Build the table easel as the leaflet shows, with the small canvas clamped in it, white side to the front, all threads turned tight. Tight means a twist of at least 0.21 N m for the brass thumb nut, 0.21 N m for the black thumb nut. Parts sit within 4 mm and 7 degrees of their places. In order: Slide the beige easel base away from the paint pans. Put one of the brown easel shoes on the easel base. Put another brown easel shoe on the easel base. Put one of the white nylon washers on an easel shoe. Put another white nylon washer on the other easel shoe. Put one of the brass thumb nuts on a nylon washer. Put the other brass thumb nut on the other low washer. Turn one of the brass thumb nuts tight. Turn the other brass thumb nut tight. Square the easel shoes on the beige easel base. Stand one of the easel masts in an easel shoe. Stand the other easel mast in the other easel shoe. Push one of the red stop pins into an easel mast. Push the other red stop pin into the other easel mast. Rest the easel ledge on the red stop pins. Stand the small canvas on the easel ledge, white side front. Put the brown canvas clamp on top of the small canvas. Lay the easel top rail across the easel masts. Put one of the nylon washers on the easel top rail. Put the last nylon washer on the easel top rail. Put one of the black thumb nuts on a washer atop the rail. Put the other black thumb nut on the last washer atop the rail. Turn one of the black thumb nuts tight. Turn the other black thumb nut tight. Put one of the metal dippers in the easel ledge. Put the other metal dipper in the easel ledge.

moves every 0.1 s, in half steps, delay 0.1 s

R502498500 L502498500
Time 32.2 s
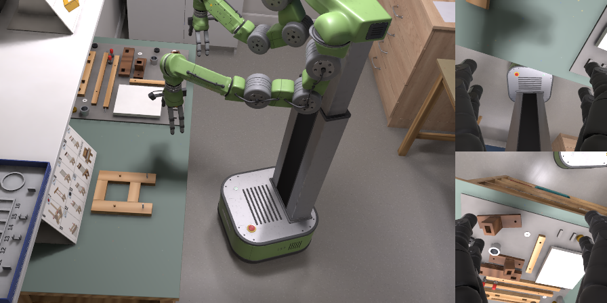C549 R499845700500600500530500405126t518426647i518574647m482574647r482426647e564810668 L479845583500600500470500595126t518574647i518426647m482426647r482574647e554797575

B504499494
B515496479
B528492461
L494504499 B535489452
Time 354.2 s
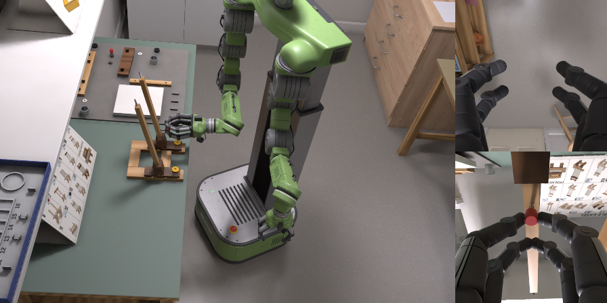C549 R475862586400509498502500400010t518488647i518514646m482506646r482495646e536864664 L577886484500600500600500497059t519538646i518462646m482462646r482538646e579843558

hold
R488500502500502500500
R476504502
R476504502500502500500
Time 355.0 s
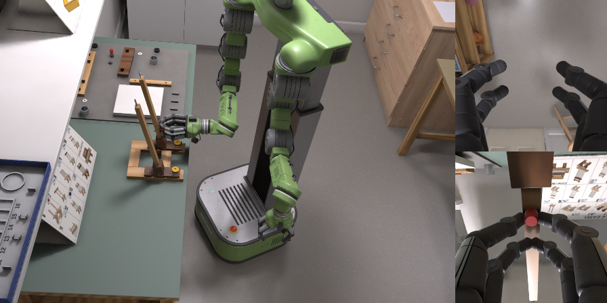C549 R470863586400509500500500400010t518488647i518514646m482506646r482495646e536864663 L577886484500600500600500497059t519538646i518462646m482462646r482538646e579843558

hold
Rt500508497i499487495m500489495r500511495
Rt500503499i500496498m500496498r500504498
Rt500499500i500501500m500501500r500499500
Rt500499500i500501500m500501500r500499500
Rt500498500i500502500m500502500r500498500
Rt500498500i500502500m500502500r500498500
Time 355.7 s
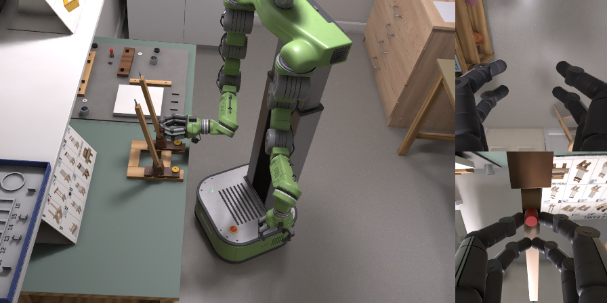C549 R470863586400509500500500400013t518486647i518515646m482507646r482493646e536864663 L577886484500600500600500497059t519538646i518462646m482462646r482538646e579843558

Rt500494500i500506500m500507500r500493500
Rt500492500i500508500m500512500r500488500
Rt500495499i500505500r500488500
Ri500501500
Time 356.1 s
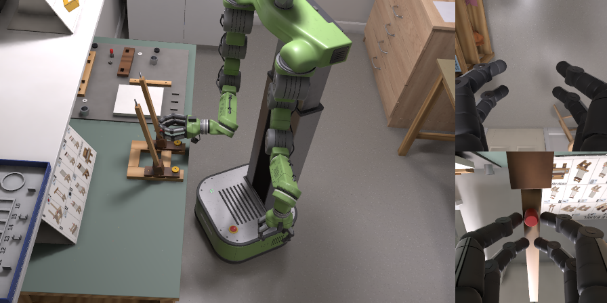C549 R469863586400509500500500400023t518481647i518520646m482513646r482488646e536864663 L577886484500600500600500497059t519538646i518462646m482462646r482538646e579843558

R504498501m500504500
R523494503
R541490504
R551488502
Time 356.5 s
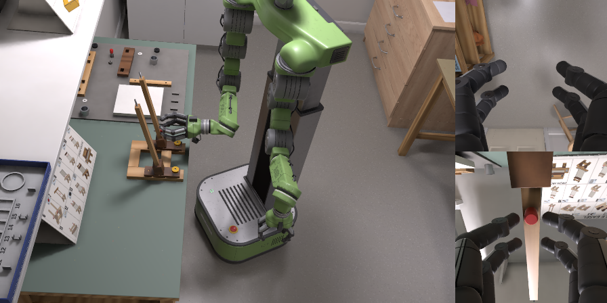C549 R471862586400509499501500400026t518479646i518521646m482520646r482479646e536864663 L577886484500600500600500497059t519538646i518462646m482462646r482538646e579843558

R549488502
R531494501
R510498502
hold
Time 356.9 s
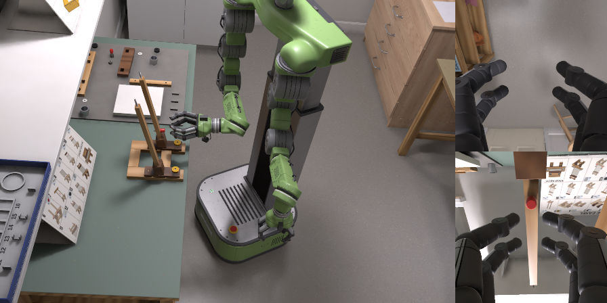C549 R480860586400509499501500400026t518479646i518521646m482521646r482479646e535863662 L577886484500600500600500497059t519538646i518462646m482462646r482538646e579843558

hold
hold
R496478511500506498500
R487458522500512498500
R471446545500520500500
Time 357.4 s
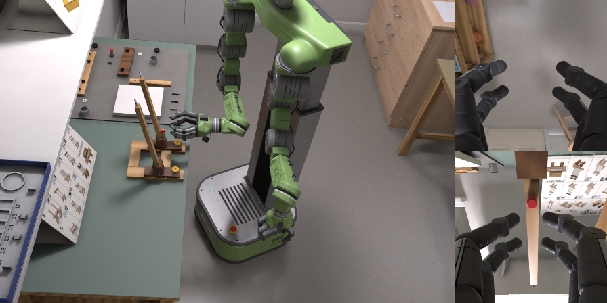C549 R480859586400509501499500400026t518479646i518521646m482521646r482479646e535863662 L577886484500600500600500497059t519538646i518462646m482462646r482538646e579843558

R456446568500526500500
R446452583500532500500
R443462590500534500500
R440470592500534500500
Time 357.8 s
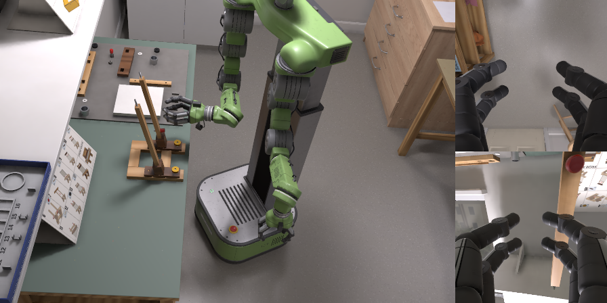C549 R472848599402510518482500402026t518479646i518521646m482521646r482479646e536863662 L577886484500600500600500497059t519538646i518462646m482462646r482538646e579843558

R440478594500532502500
R438486595500534502500
R438494597500534500500
R440506594500534500500
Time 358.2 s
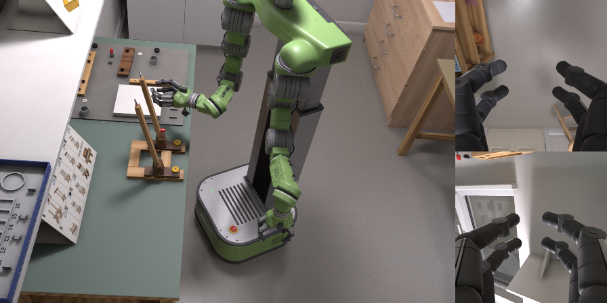C549 R459843619409510541459500409026t518479646i518521646m482521646r482479646e537862663 L577886484500600500600500497059t519538646i518462646m482462646r482538646e579843558

R443520588500534502500
R458532565500528502500
R476538538500518500500
R491528518500510500500
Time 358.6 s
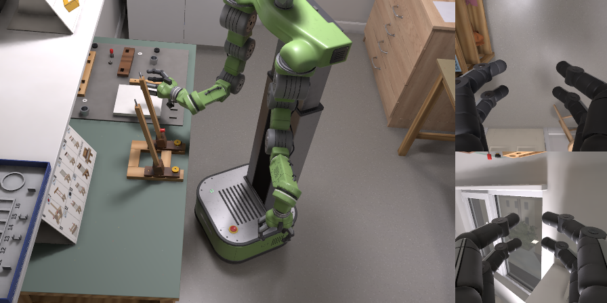C549 R448847637421509560439500421026t518479646i518521646m482521646r482479646e537863661 L577886484500600500600500497059t519538646i518462646m482462646r482538646e579843558

hold
hold
hold
R500504502 L500502502
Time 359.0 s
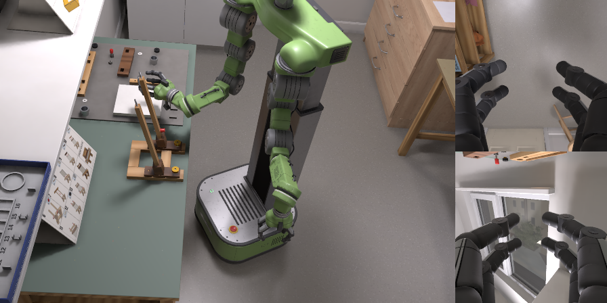C549 R446850639424509564436500423026t518479646i518521646m482521646r482479646e537863660 L577886484500600500600500497059t519538646i518462646m482462646r482538646e579843558

R500518502e502518502 L500516502e498518502
R500534502e500536500 L500534502e500538500
R500546502e500552500 L502546502e500550500
R500550502e500554500 L502548500e500550500
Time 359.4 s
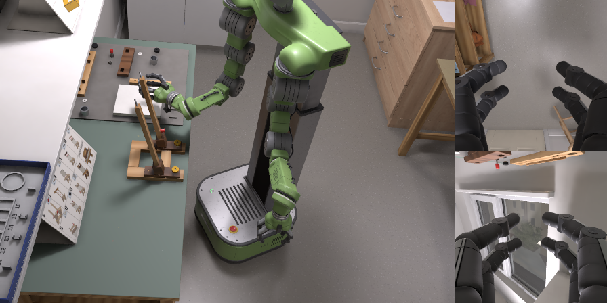C549 R446855639424509564436500423026t518479646i518521646m482521646r482479646e537866660 L577891484500600500600500497059t519538646i518462646m482462646r482538646e579847558

R500546502e500550500 L500546502e500548500
R500534502e500538500 L500534502e500538500
R500518502e500520500 L500518502
Re500506500
